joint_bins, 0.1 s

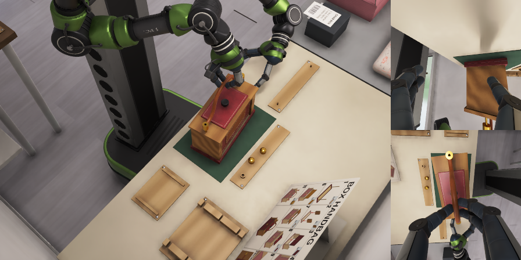R joints -28 -17 125 -19 -75 -150, 375 -100 1050, -5 0 -100, -100 5 5, 6, tips 0 -12 145, 12 11 146, -12 12 146. L joints 15 7 41 72 -78 116, 343 100 842, -45 -73 -51, 83 -55 5, 120, tips 0 69 145, 12 -68 147, -12 -68 147. Torso joints 836. Base. Camera 725 -740 2039, -30 41 -86, 85 53 -4

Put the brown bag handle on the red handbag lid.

128 128 126 128 130 129 0 128 128 128 128 128 128 128 128 128 128 128 128 128 128 128 242 128 128 128 128 128 128 128 128 128 128 128 128 128
